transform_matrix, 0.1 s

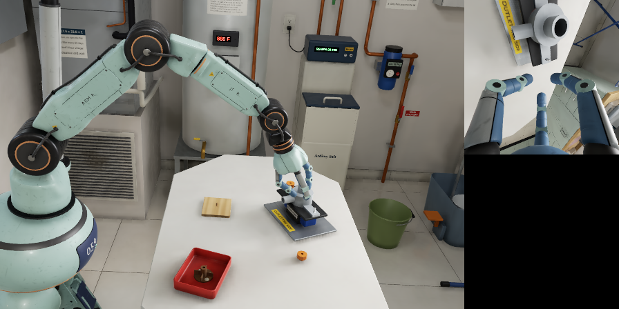R 664 94 160, 43 6 -90, 88 -24 40, 35, tips 0 -25 147, 22 12 147, -22 13 147. Base. Camera 474 -980 807, -1 89 -45, 100 4 5
matrix: 0.190 0.884 0.427 0.664 0.969 -0.238 0.060 0.094 0.155 0.402 -0.902 0.160; gripper: 0.035; thumb: 0.000 -0.025 0.147; index: 0.022 0.012 0.147; middle: -0.022 0.013 0.147
base: 0.000 0.000 0.000

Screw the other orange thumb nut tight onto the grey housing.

matrix: -0.037 0.964 0.262 0.668 0.999 0.039 0.000 0.060 -0.010 0.262 -0.965 0.140
